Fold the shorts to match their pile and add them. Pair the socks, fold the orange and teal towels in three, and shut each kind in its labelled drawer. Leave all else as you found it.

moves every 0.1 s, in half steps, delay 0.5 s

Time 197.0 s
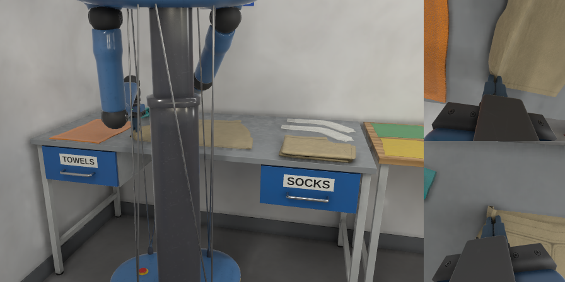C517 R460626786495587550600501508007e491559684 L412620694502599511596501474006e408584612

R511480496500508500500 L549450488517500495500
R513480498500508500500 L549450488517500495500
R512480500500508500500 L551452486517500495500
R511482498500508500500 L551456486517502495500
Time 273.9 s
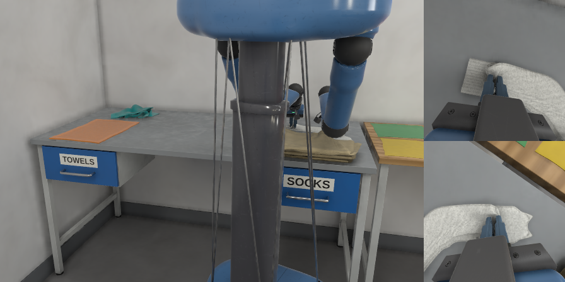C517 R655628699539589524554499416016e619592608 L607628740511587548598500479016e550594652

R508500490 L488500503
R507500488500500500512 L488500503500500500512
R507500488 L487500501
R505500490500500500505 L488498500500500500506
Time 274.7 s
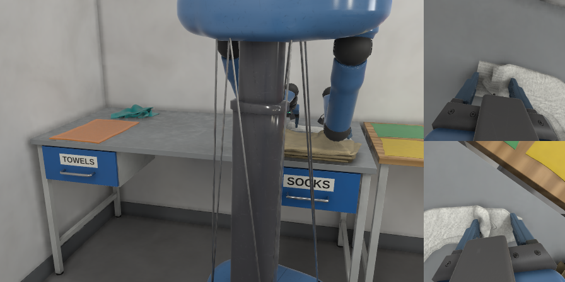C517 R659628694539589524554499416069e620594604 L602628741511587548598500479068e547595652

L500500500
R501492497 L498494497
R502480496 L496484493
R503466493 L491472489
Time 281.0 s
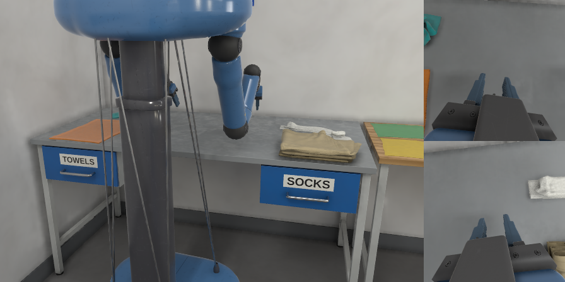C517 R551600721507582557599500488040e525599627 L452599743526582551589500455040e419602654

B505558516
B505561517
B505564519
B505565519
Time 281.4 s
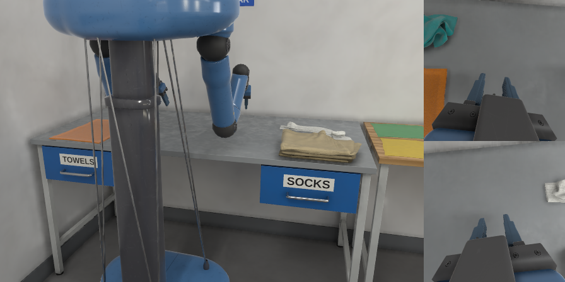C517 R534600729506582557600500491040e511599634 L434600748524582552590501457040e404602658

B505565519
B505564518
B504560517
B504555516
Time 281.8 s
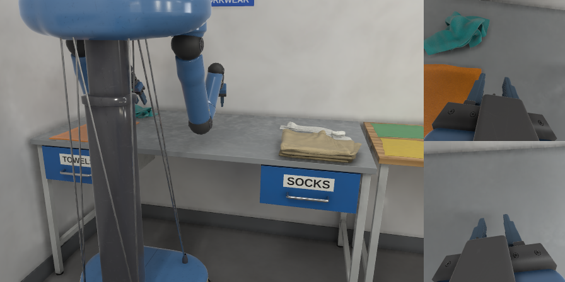C517 R504600743503582557600500496040e485599647 L403600757521582553592501462040e377602666

B504550515
B504544513
B503537511
B503529508
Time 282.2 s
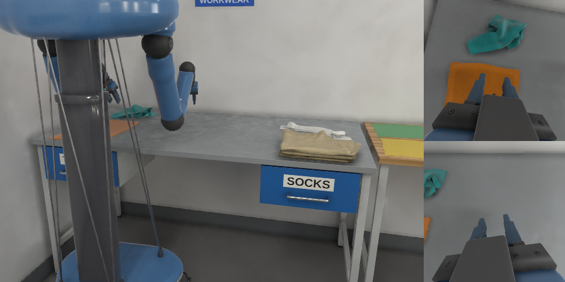C517 R471600755500582557600499501040e455599660 L370600764519582554594500467040e346602672

B502520506
B501510503
hold
hold
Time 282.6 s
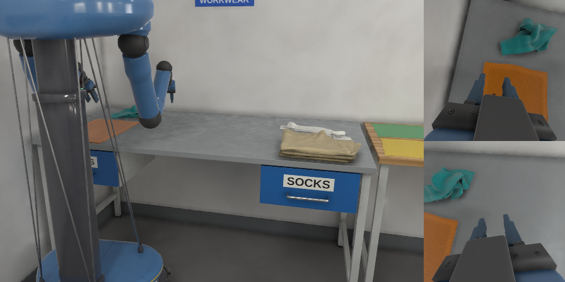C517 R438600766497582557600499506040e430599668 L336600770516582555596500472040e321602676

hold
hold
hold
hold
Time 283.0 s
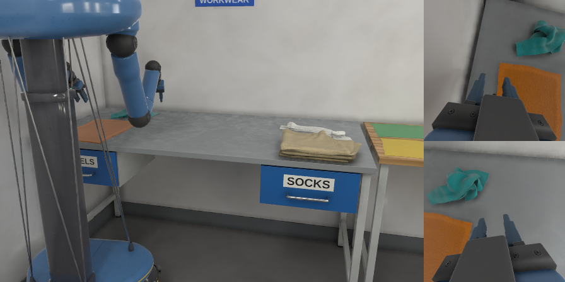C517 R426600769496582557600499508040e420599672 L324600771515582555596500474040e310602677

hold
hold
hold
hold
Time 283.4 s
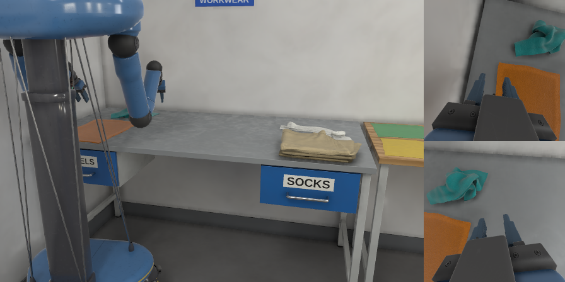C517 R427600769496582557600500508040e420599672 L325600771515582555596501474040e311602677

R499500504503494496500 L504502503498498500500
R497502510505486491500 L509506507
R498506516509480489500 L515508508496496501500
R499506520512476486500 L520510512494494501500
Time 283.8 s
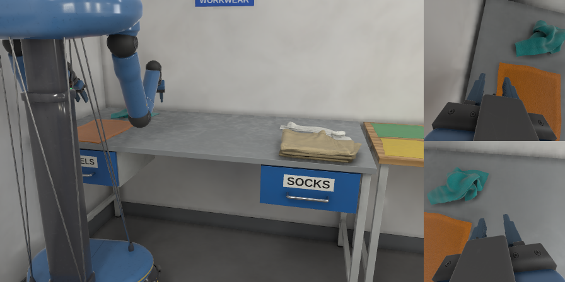C517 R426600769496582557600499508040e420599672 L325600771515582555596500474040e311602677

R499506520512474484500 L522510513494494501500
R497506521512474482500 L520512512494494501500
R497506521512474484500 L520512512494494501500
R497506521512472484500 L520510512492494499500
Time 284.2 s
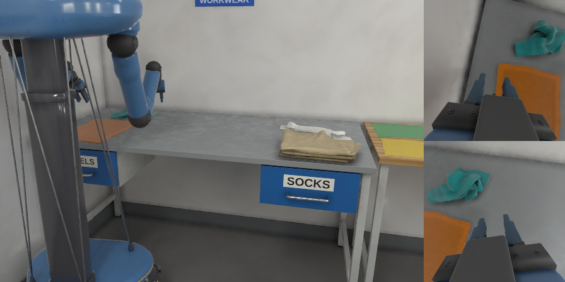C517 R426600770495581558599496513040e420599672 L326600772514583555597500474040e311602678

R499506520512472484500 L520510512492494499500
R497506521512474484500 L522510513494494501500
R495506521512474484500 L520512514494494501500
R497504521512474484500 L520510512494494501500
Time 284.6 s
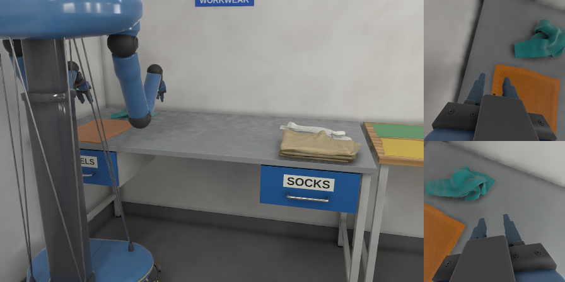C517 R426602775493576564593483531040e420600670 L330603775511585551598500479040e313601681

R497504521512474484500 L520510512494494501500
R496506519512474484497 L520512512494494501497
R496508519512474484500 L522510511494494499500
R497506521512474484500 L522510511494494499500
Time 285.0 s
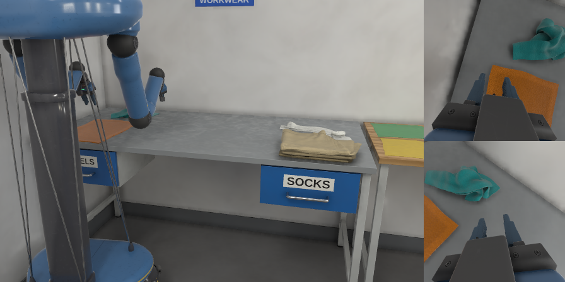C517 R425603780488571569582468548040e421600670 L335605777509588547599499484040e316599685

R494504519512474484500 L520510514494494501500
R494506519512474484500 L520510514494494501500
R496506519512474482500 L520512512494494501500
R496506519512474482500 L520510512494494501500
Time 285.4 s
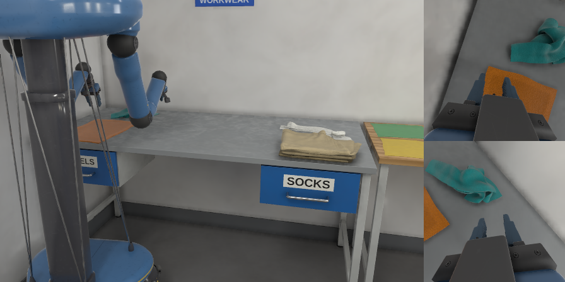C517 R424605784482567572566454559040e422599671 L339608780506590543599499489040e319597689

R496506519512472484500 L520510512494494501500
R496506519510472485500 L522510511494494499500
R494506519512474484500 L522512511494494499500
R494508517512474484500 L520510512494494501500
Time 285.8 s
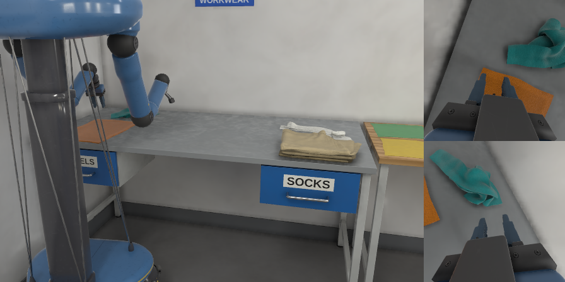C517 R423606789475563574547441566037e423598673 L344611783504592538600498493037e321594693

R496508517512474484500 L520512512494494501500
R496506519512474484500 L522510513494494501500
R496506519512474484500 L522510511494494501500
R496508517510474485500 L520510512494494499500
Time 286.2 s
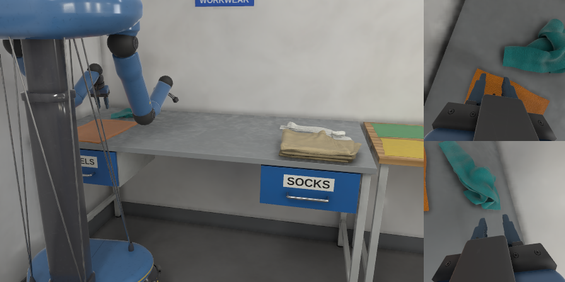C517 R422608793467560573524431568037e425596676 L348613786502594534600498498037e324591697

R496508517510474483500 L520512512494494499500
R494506517512474482500 L520510512494494501500
R494506517512474484500 L520510512494494501500
R496508517512474486500 L520510512494494501500
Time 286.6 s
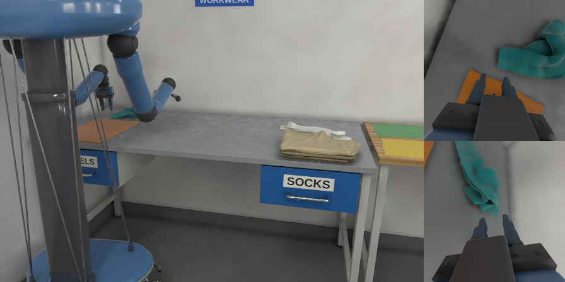C517 R421609797459558571502423564037e426594680 L353616789500596529600499503037e327588701

R498506512509478489500 L517506510496494501500
R499504508505486491500 L511504507496496501500
R499500504503494496500
hold
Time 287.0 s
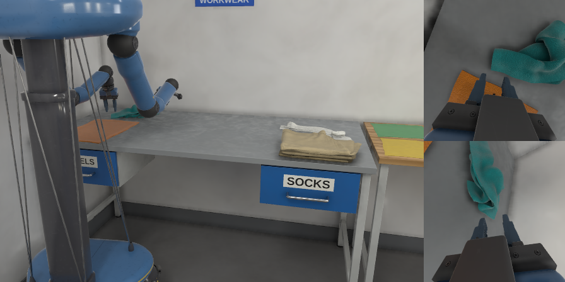C517 R420611801453557567479419555037e428590686 L358619791499597525600499508037e330583705

hold
R500500498
R500502500 L500500500
R495504505 L502504502
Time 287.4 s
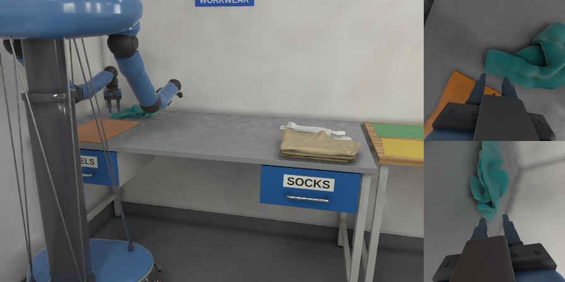C517 R419613804447557563465418545037e430586691 L361620794497598521599500512037e333579709

R489506509500500498497 L502508504
R486510516 L503512506
R482514520500500500500 L503516506
R480516521 L503518506502500498500
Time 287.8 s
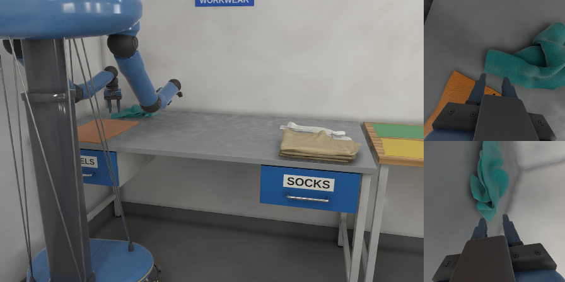C517 R419613805447557563463418544037e430586691 L361620794497598520599500512037e333579709

R480516521 L503518506
R478514521 L503518506
R480512521 L503516508
R486512514 L503512506
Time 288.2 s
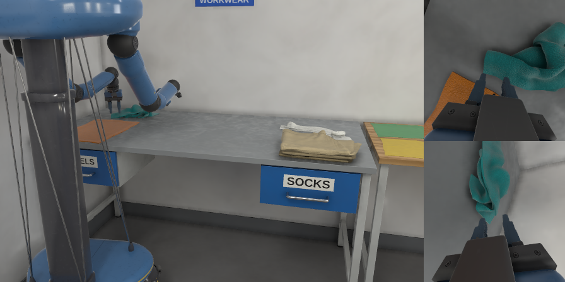C517 R417614807448558563463418544037e429585692 L362622794497598520599500512037e333578710

R489508509 L501508504
R495504505 L500502502500500500497
L500500500
hold
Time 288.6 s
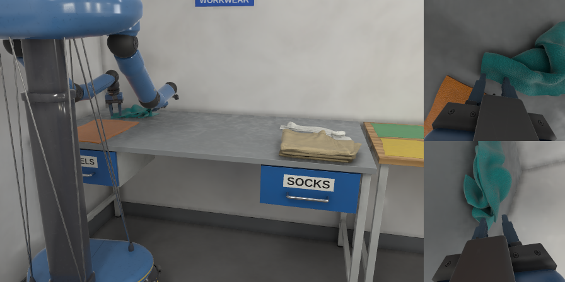C517 R413618812447557563463418544034e428581697 L362626796498598521599499512037e333578710

R500498500500500500482 L500500498500500500496
hold
L500500500500500500503
hold
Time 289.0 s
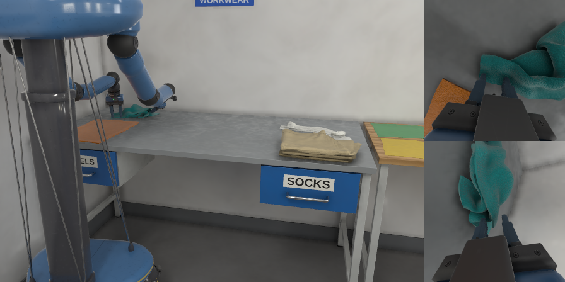C517 R410620814447558563463418544034e427579699 L363629797498598521599499512037e334577711

L500498500
hold
hold
hold
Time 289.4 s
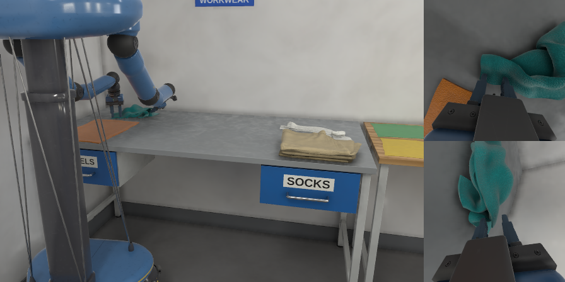C517 R410620814447558563463418544034e427579699 L363629797498598521599499512033e334577711

R500500500500500500492
R500500500500500500492
R500500500500500500495
hold
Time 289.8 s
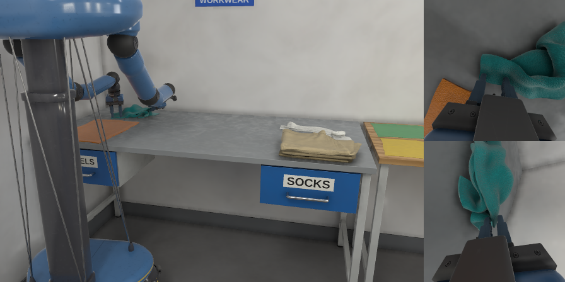C517 R410620814447558563463418544016e427579699 L363629797498598521599499512036e334577711

hold
hold
hold
hold
hold
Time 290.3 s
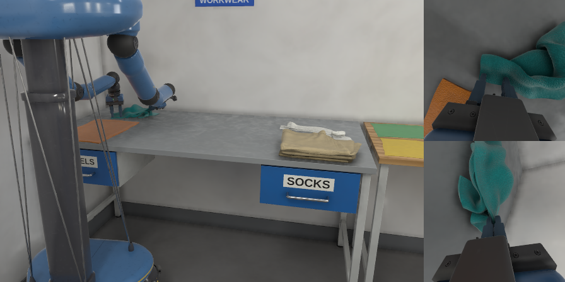C517 R410620814447558563463418544006e427579699 L363629797498598521599499512036e334577711

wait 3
L500502500
L500506500
L500506502
L500508502
L498508500
hold
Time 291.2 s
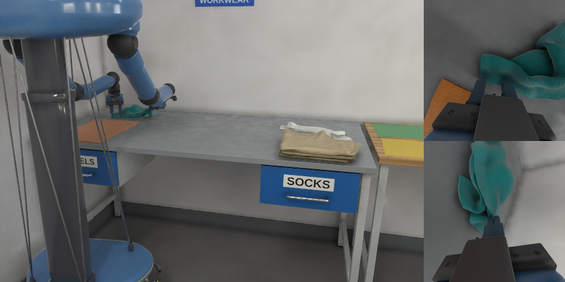C517 R410620814447558562463418544002e427579699 L363629797498598521599499512036e334577711

R500500500 L500508500500500500494
hold
L502508500498500502490
hold
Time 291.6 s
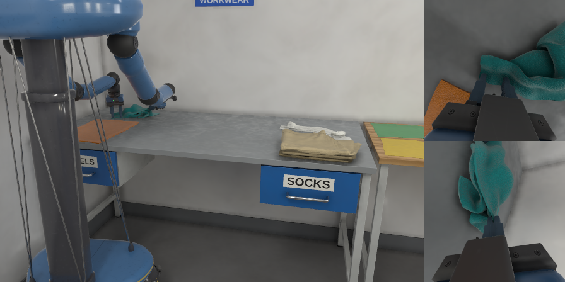C517 R410620814447558563463418544002e427579699 L363630797498598521599499512036e334576711

L504508499500500500490
L502510500500500500494
L502510500498500500490
hold
L502510500498500502493
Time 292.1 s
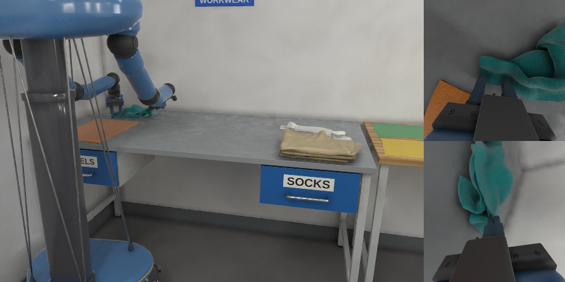C517 R410620814447558563463418544002e427579699 L363630797498598521599499512036e334576711

hold
L502510498500500500495
L504510498500500500495
hold
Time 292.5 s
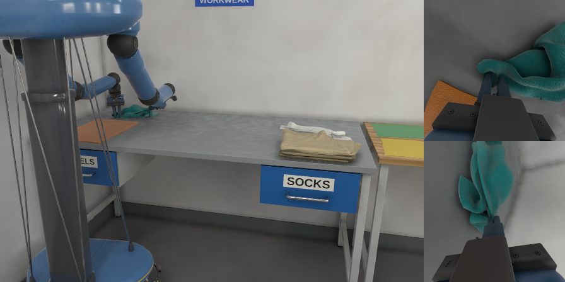C517 R410620814447558563463418544002e427579699 L364630798498598522599499512016e334576711

hold
hold
hold
R502486498498506500500 L500492500500504500500
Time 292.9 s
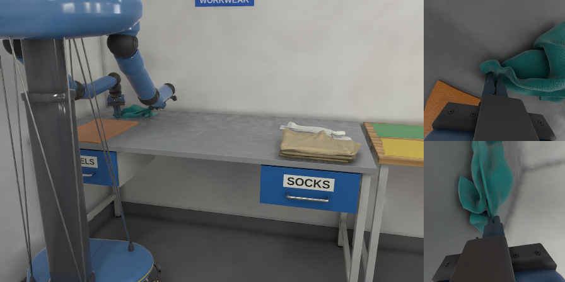C517 R410620814447558563463418544002e427579699 L364630798498598522599499512007e335575712

R505472495498510500500 L498470502504506501500
R505458491498514498500 L497442506508506501500
R506444487496518499500 L499422508512508500500
R506436483496520501500 L497416510514508502500
R504434485496522501500 L497418510512508502500
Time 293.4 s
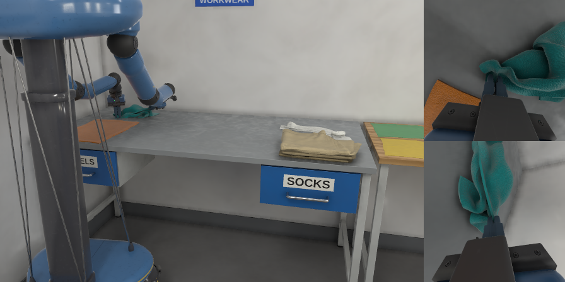C517 R410620814447558563463418544002e427579699 L365630798498597522599499512007e335575712

R504436485494522501500 L500418512512510500500
R504434485494520501500 L498418514514510500500
R502430482496520502500 L498418514516510500500
R501426480498520502500 L500416514516510500500
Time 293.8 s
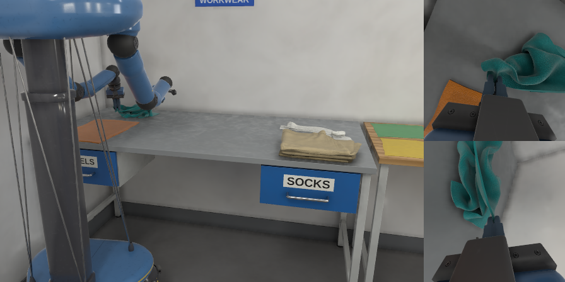C517 R412611812455560566467420550002e425584695 L364618800499596528600499507007e334577711

R501424478498520502500 L500416514516510500500
R501420480496520502500 L500416514518512498500
R501420480496518502500 L500418514518512498500
R499420480496518502500 L498418514516510500500
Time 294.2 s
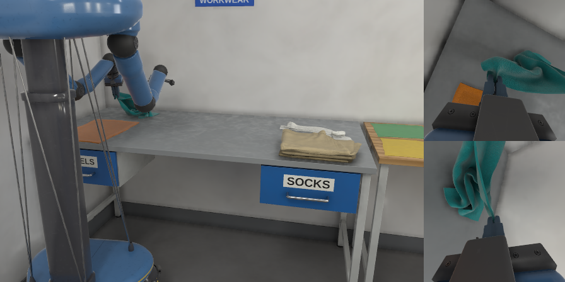C517 R413596809466562571476422557002e423586692 L364600802500593538600500500007e335576711

R500420484496520501500 L500418512516510500500
R502420486498520500500 L501418508516510498500
R500420486501516504500 L501416506516508496500
R498420488501514504500 L499418506514508496500
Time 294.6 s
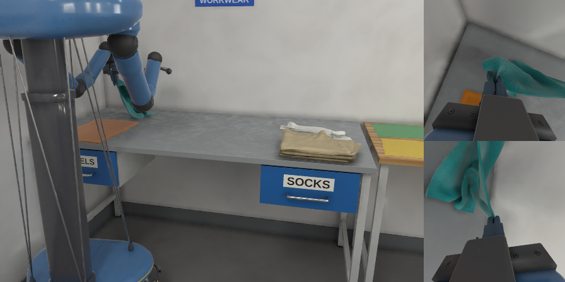C517 R413577804477563574488422562002e421585693 L364579806505586551600499491007e335573714

R499418490502512504500 L501418506514508498500
R499418492502512504500 L501418504514506498500
R499418492502512504500 L502418504514506496500
R499420492502512504500 L502418504514506496500
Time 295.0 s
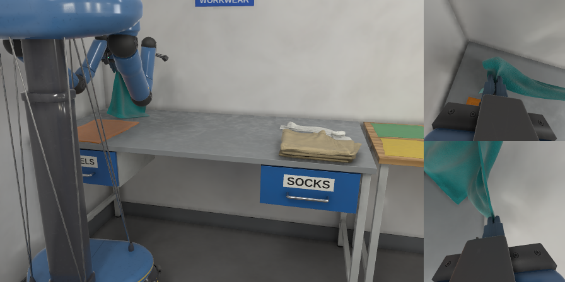C517 R413559800488564576498423564002e418580699 L364561808510579560599500484006e336568717

R501418492502514504500 L501420504514506496500
R501420494502512504500 L500422502514506496500
R499436496502510504500 L500436502512506498500
R500458498502508502500 L500458502508504499500
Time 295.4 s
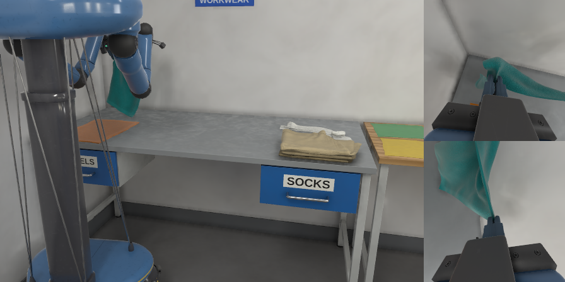C517 R413541798493562578506422563002e417572706 L364543809515572568598500479006e336562721

R500478500 L500480500
hold
hold
hold
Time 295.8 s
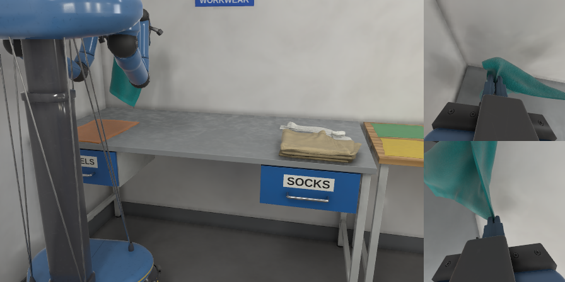C517 R413524796499561580514421560002e415561714 L364525810520564574597499475006e337555725

R500500498500500502500
hold
hold
hold
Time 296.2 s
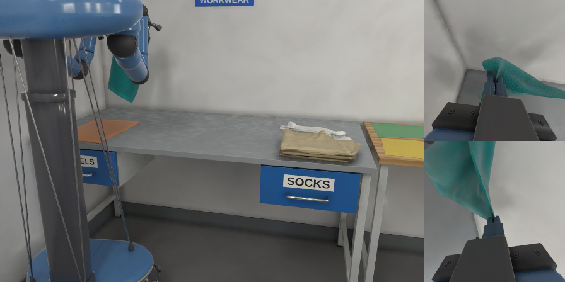C517 R413520796500560580516421559002e414557716 L364521810521563575596500474006e337552726

hold
hold
hold
hold
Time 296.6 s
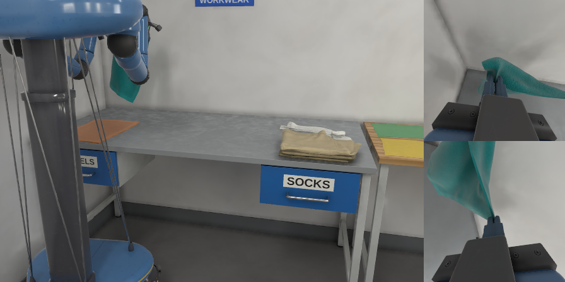C517 R413520796500560580516421559002e414557716 L364522810521563575596500474006e337552726

hold
hold
hold
hold
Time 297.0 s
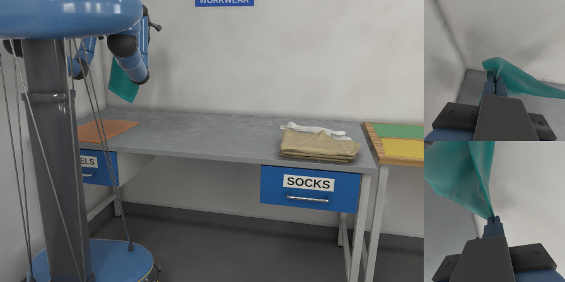C517 R413520796500560580516421559002e414557716 L364522810521563575596500474006e337552726

hold
hold
hold
hold
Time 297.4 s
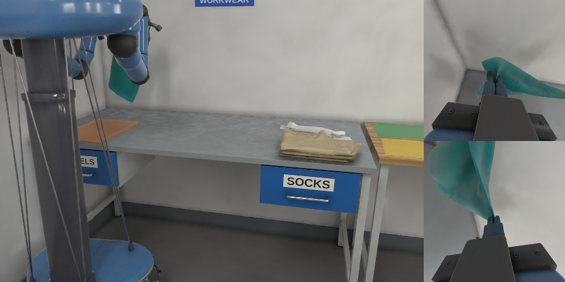C517 R413520796500560580516421559002e414557716 L364522810521563575596500474006e337552726

hold
hold
hold
hold
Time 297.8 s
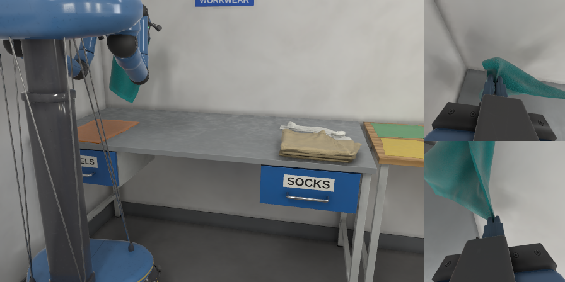C517 R413520796500560580516421559002e414557716 L364522810521563575596500474006e337552726

hold
hold
hold
hold
